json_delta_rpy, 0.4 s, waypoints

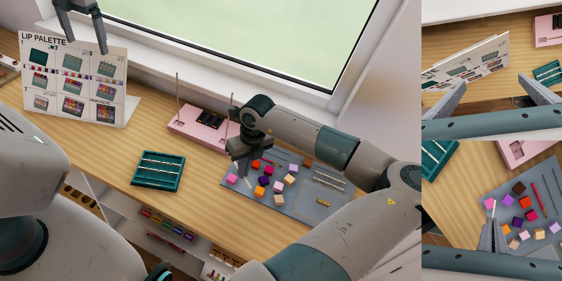R 545 -147 97, 0 -1 -100, 79 -61 0, 3. L 605 458 317, 0 0 -100, 0 -100 0, 128. Base. Camera 42 -243 813, 60 26 -76, 45 -89 6

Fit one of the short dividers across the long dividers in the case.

{"right": {"position": {"x": -25.9, "y": 160.2, "z": -1.6}, "rotation": {"roll": 0.4, "pitch": 0.0, "yaw": -17.2}, "grip": 0.00}, "left": {"position": {"x": 0.0, "y": 0.4, "z": -0.2}}, "base": {"forward": 0.1, "left": 0.0, "turn_left": 0.0}}
